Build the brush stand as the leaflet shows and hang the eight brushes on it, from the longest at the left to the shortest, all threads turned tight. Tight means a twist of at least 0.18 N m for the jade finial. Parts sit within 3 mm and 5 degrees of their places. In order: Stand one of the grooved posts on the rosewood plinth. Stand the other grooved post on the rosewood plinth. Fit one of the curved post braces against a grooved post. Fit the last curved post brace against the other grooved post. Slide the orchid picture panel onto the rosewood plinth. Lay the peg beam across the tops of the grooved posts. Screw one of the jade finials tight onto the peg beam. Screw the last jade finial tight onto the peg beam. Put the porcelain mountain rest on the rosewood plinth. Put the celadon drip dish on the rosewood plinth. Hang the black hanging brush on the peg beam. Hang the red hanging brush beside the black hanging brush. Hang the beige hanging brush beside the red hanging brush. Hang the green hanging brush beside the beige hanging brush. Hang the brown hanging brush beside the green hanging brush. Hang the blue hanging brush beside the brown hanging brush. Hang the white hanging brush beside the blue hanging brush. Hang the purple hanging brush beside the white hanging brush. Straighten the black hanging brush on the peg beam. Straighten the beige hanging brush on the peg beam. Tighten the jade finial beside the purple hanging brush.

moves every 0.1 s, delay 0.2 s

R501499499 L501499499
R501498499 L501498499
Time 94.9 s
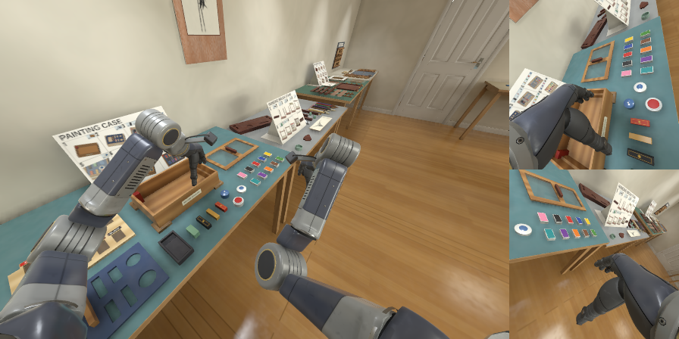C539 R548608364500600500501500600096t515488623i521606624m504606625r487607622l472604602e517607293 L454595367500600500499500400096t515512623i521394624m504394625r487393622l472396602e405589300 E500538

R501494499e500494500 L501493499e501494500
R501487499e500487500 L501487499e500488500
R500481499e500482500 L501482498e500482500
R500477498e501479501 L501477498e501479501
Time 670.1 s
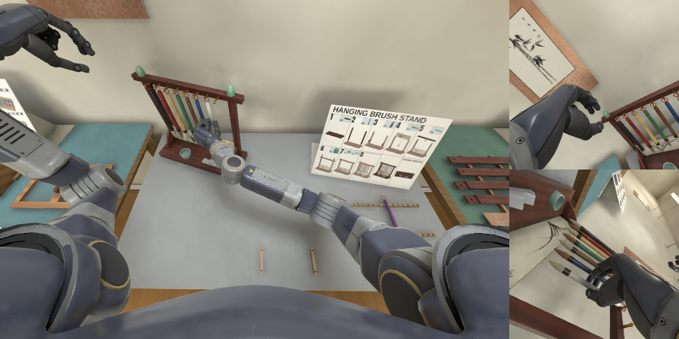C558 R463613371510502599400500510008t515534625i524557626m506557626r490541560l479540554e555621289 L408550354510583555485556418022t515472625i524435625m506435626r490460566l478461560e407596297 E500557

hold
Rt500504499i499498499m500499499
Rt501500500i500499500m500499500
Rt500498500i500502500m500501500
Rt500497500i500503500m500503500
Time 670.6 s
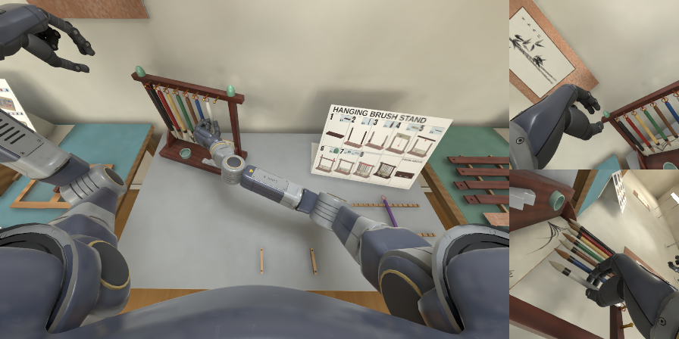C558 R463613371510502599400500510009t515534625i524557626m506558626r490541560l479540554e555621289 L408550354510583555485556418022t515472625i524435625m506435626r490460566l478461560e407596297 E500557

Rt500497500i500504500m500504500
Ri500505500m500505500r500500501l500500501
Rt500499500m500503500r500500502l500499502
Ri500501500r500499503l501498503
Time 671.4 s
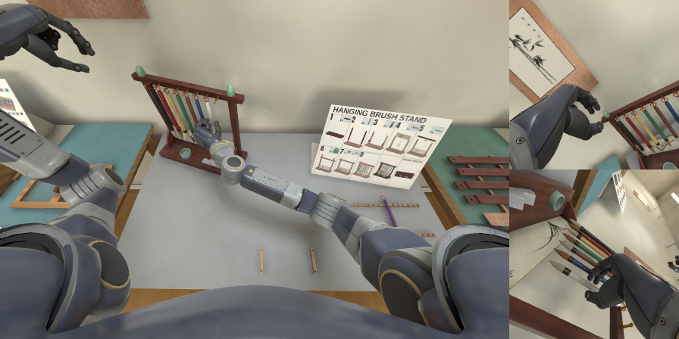C558 R463613371510502599400500510019t515530625i524563626m506563626r490540563l479539557e555621289 L408550354510583555485556418022t515472625i524435625m506435626r490460566l478461560e407596297 E500557

R500499484r500500502
R499499478
R501499474
R503499471499500500500
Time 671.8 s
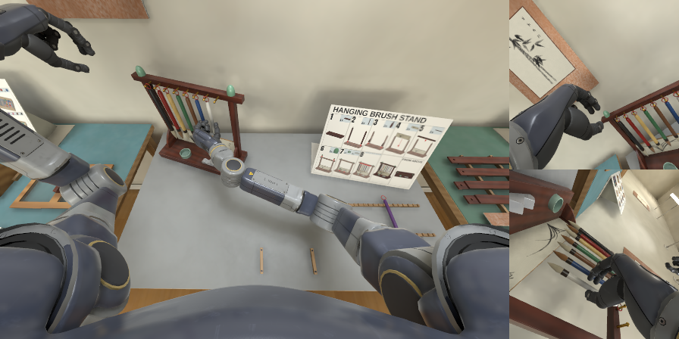C558 R463613367510503600400500510018t515530625i524563626m506563626r490540565l478539559e556622287 L408550354510583555485556418022t515472625i524435625m506435626r490460566l478461560e407596297 E500557

R511500471496500500500
R522502474493500500500
R533503478490500501500e522511475
R544504484486500501500e527509472
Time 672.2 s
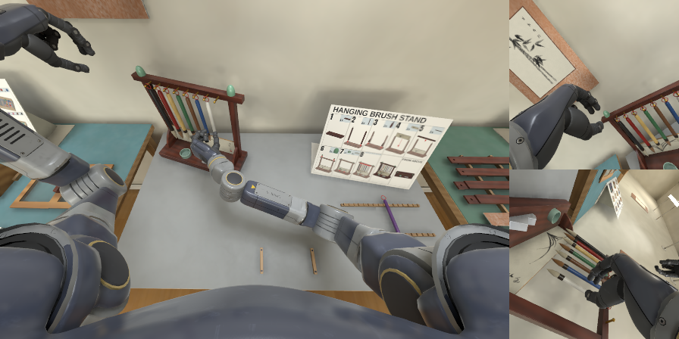C558 R466613354509507599400501509018t515530625i524563626m506564626r490540566l479539559e560628278 L408550354510583555485556418022t515472625i524435625m506435626r490460566l478461560e407596297 E500557

R550505488484499501500e528507470
R552505489483499502500e529504472
R553505489483499502500e531499478
R553505490483499502500e536493485
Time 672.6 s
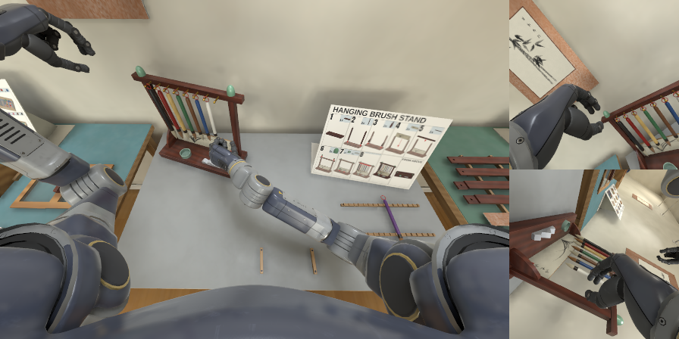C558 R481616348508524597400501508018t515530625i524563626m506564626r490540566l479539559e568631268 L408550354511583555485556418022t515472625i524435625m506435626r490460566l478461560e407596297 E500557

R553506490483499501500e542486491
R554507489483499501500
R554508489482499501500
R554508489482499501500
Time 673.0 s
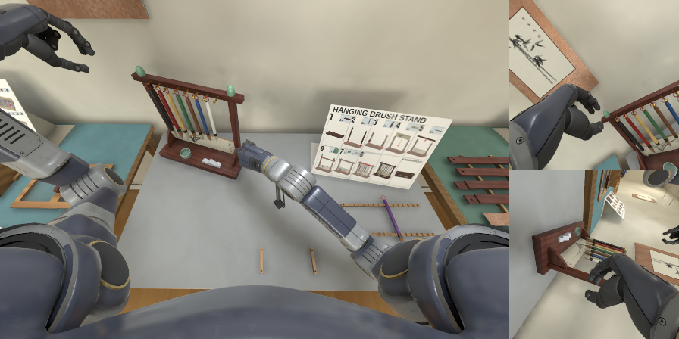C558 R503619343505547588400499506018t515530625i524563626m506564626r490540566l479539559e584628259 L408550354511583555485556418022t515472625i524435625m506435626r490460566l478461560e407596297 E500557

R554508489483499501500
R553508489485500501500e536472477
R553508489486500501500e527475473
R553509488487499501500e522477472
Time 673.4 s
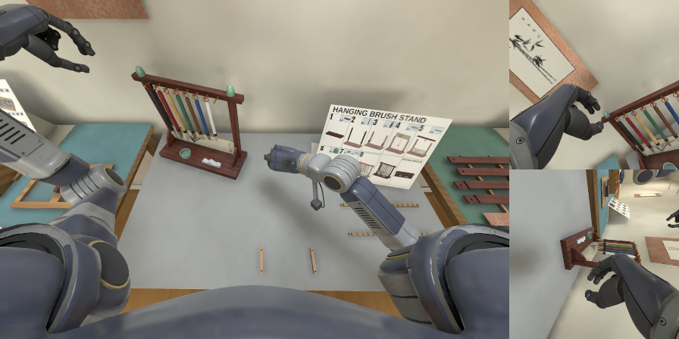C558 R529624337501570572400498504018t515530625i524563626m506564626r490540566l479539559e607613250 L408550354510583555485556418022t515472625i524435625m506435626r490460566l478461560e407596297 E500557

R553510487487499501500
R553510487487500501500
R553510487488500501500
R553510487488500501500
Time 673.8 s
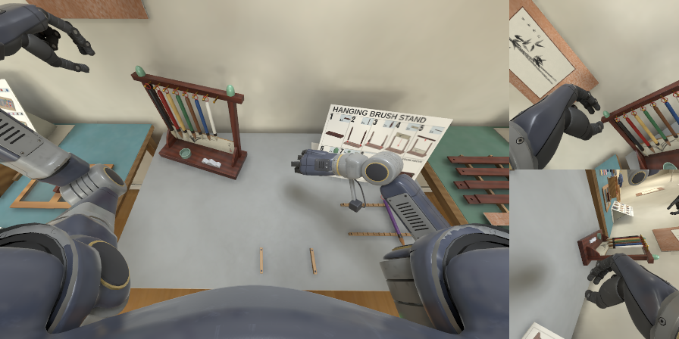C558 R551628330499582557400496503018t515530625i524563626m506564626r490540566l479539559e614605237 L408549354510583555485556418022t515472625i524435625m506435626r490460566l478461560e406596297 E500557

R552510487488499500500
R552511487487499500500e509484495
R551512486487500501500e510483498
R551512485487500501500e509484501
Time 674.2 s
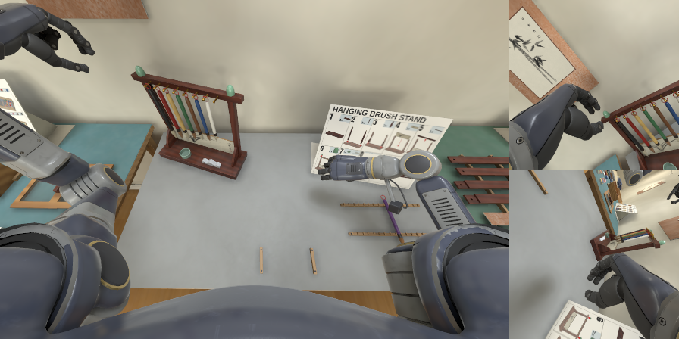C558 R570632325497590544400495502018t515530625i524563626m506564626r490540566l479539559e616601232 L408549354510583555485556418022t515472625i524435625m506435626r490460566l478461560e406596297 E500557

R550512484486499501500e509485506
R549512485486499501500e509485510
R548512484487499500500e508487511
R547513483489499500500e507488510
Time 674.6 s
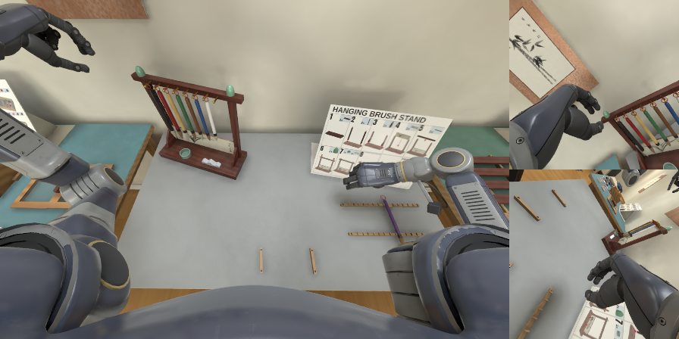C558 R595639316493597523400493502018t515530625i524563626m506564626r490540566l479539559e620593233 L408549354510583555485556418022t515472625i524435625m506435626r490460566l478461560e406596297 E500557

R546515481491499500500e505491508
R545517478493500500500e504493507
R543517477494500500500e503494507
R541517477496499500500e502495508
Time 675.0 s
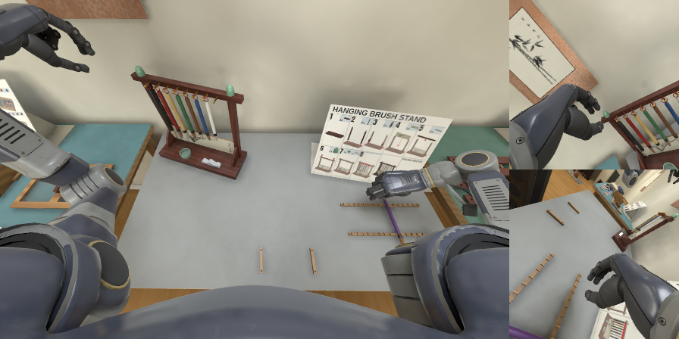C558 R615645308492599508400491502018t515530625i524563626m506564626r490540566l479539559e622589236 L408549354510583555485556418022t515472625i524435625m506435626r490460566l478461560e406596297 E500557

R536515479497499499500
R529513483497500499500
R519508488
R508503494
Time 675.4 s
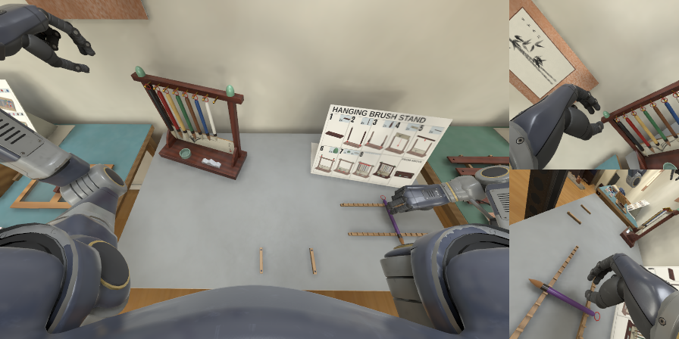C558 R632653298491600502400491502018t515530625i524563626m506564626r490540566l479539559e623588240 L408550354510583555485556418022t515472625i524435625m506435626r490460566l478461560e406596297 E500557

hold
hold
hold
hold
